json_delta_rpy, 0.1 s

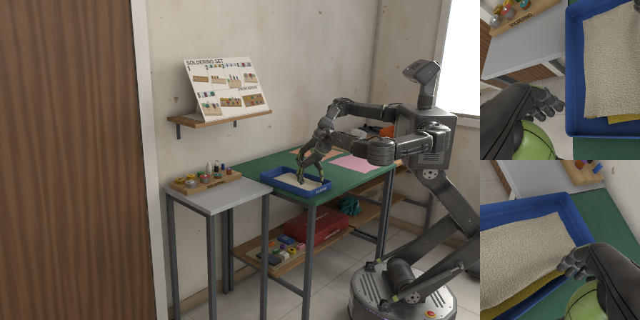R 508 -79 89, -19 2 -98, 96 -21 -19, 70, tips 15 4 124, 21 89 125, 4 89 125, -12 90 121, -27 89 109. L 513 127 88, -18 5 -98, -96 22 19, 70, tips 15 -4 125, 21 -89 125, 4 -90 125, -13 -90 122, -28 -91 109. Base. Camera 672 1770 711, 10 -95 -31, -99 -10 0

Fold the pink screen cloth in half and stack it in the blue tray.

{"base": {"forward": -11.9, "left": -10.8, "turn_left": -3.2}}
